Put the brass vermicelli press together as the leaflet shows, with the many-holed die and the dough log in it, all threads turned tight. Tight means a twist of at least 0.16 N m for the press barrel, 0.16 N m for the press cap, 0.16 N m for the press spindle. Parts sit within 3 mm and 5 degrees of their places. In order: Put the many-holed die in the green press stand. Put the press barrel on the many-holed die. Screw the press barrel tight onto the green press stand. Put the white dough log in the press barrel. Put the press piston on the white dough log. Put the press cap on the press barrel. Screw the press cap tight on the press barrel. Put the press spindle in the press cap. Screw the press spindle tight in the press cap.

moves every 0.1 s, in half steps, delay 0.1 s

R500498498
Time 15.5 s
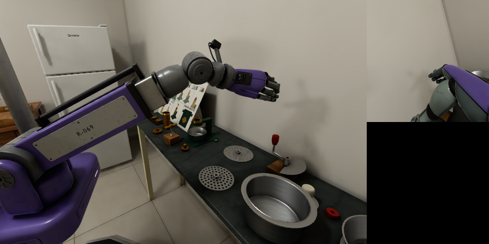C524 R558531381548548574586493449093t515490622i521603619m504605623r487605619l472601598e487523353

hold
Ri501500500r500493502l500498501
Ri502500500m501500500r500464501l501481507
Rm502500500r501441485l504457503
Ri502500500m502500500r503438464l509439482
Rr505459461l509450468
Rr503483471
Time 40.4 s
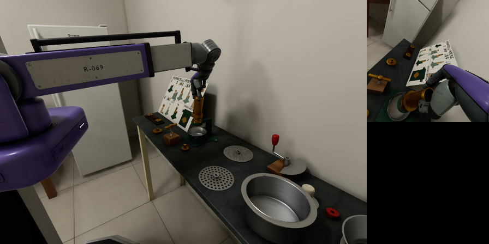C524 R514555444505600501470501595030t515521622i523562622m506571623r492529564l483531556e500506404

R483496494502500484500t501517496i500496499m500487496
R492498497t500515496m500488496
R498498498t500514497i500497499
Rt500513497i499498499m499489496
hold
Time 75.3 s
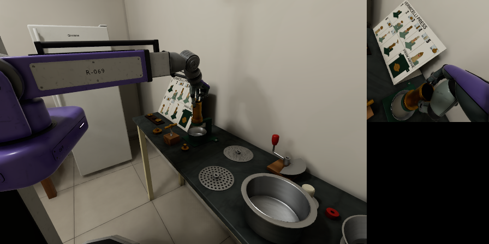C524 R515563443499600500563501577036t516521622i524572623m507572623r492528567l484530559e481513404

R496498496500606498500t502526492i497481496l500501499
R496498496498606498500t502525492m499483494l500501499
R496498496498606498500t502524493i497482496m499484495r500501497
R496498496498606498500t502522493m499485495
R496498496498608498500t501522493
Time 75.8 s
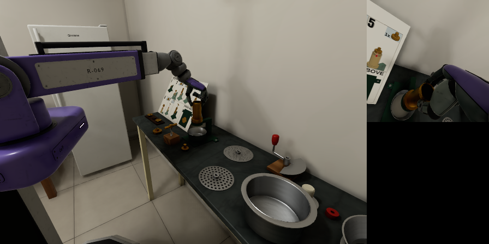C524 R515563443500600501599501485036t517521622i524572623m505572623r492529564l483531556e470513422

R496498496498608500500i498483496
R496498496498608500500t502525492i498482496m500484495
R496498496498608502500t505527491i497481496m500483494
R496498496498608502500t507530490m500481494
R496496496498608502500t511530490i496481495m500482493
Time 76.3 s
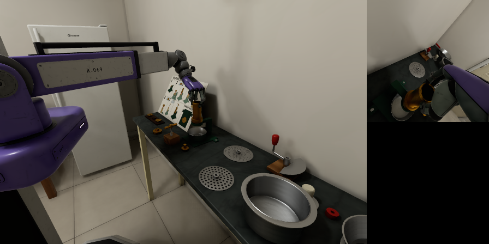C524 R515563443500600501545501411034t507522621i526570623m507571623r492529564l483531556e481513444

R496496498496582502500t515528491
R498496500498542502500t518525492i496483496m499485495
Rt522522494i495485497m498487496
Rt522520495i495486497m498488496
Rt519518496i496486497m499491497
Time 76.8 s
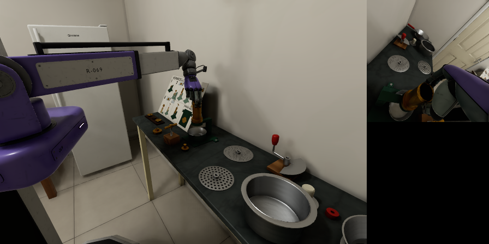C524 R514563443500600500520500402032t507523621i524571623m506568622r492529564l483531556e488513450

R506498503500502500500t512512498i498490498m500495498
Rt503503500i500497500m500499500r500500499
R504498502t499500500i501500500m501500500r500500499
Rt500499500m501500500r499500500
Ri500500499m501500500r499500500
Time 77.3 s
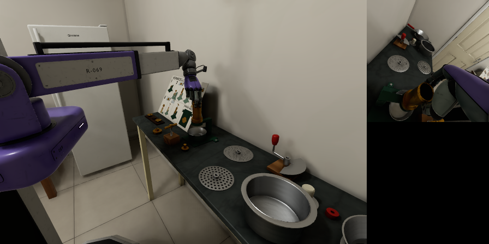C524 R514563443500600500520500402035t505521621i525573624m506570623r492529564l483531556e489513450

Rt501499500m500500499r500501500
Rt502497500i500503500m500502500r501500500
R502498500t505493500i499507500m500507499r500500503l500500502
Rt508490501i499510500m500512500r499500507l500500508
Rt507494501i499507500m500512500l500500506
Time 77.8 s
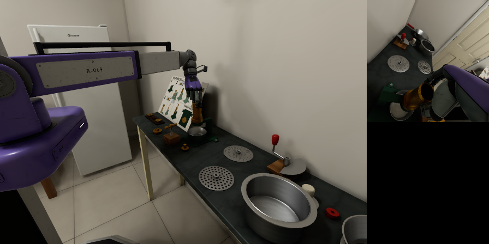C524 R515563443500600500519500402049t510515621i524580623m506577623r492529567l483531559e489513450

Rt505498501i500503500m500505500l500501509
Rr500501503l500500503
Ri500499500m500498500r500501503l500500502
Ri500501500m501500500r500502505l500501506
R500486498i500499500m500499500r500501503
R500468498r500501503
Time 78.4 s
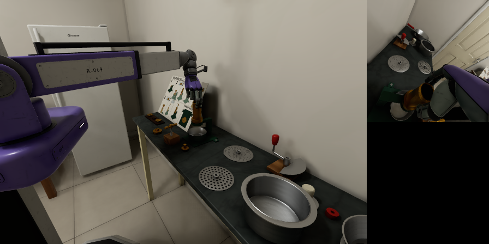C524 R515562443500600500519500402055t515513622i524583623m506583623r492531577l482532569e489512450

R503460492500496500500l500501502
R510462481500490500500
R526472461500486500500
R543482442500482500500
R555496426500482500500
